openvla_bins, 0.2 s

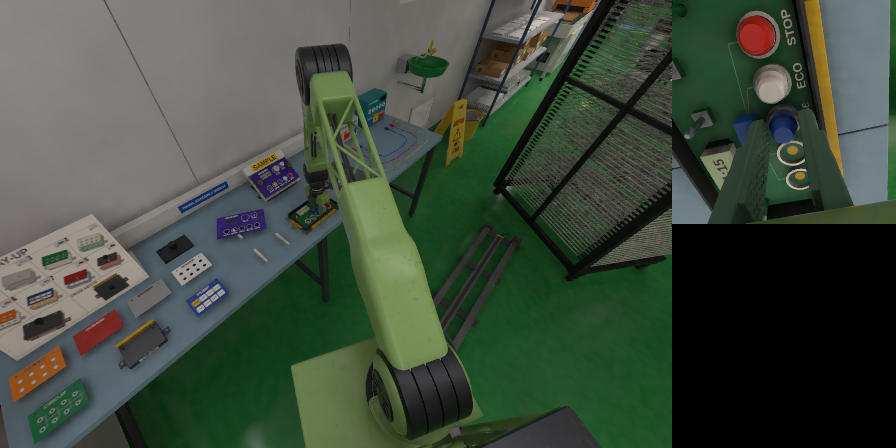R -84 -57 1252, 0 65 76, 74 51 -44, 27. Base. Camera 934, 0 -66 -75

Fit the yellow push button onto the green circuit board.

131 118 122 128 128 128 65 128 128 128
